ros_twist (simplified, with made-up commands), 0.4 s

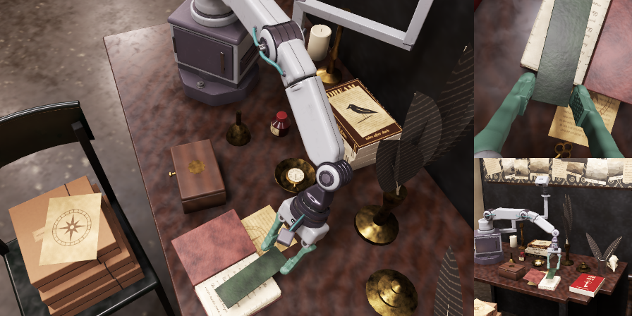R 456 389 77, 41 -20 -89, -44 -90 0, 43. Camera 776 460 836, -52 -27 -81, -46 89 0

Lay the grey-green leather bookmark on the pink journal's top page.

twist: {linear: {x: 0.014, y: -0.011, z: -0.038}, angular: {x: 0.00, y: 0.00, z: 0.00}}
gripper: {position: 0.034}
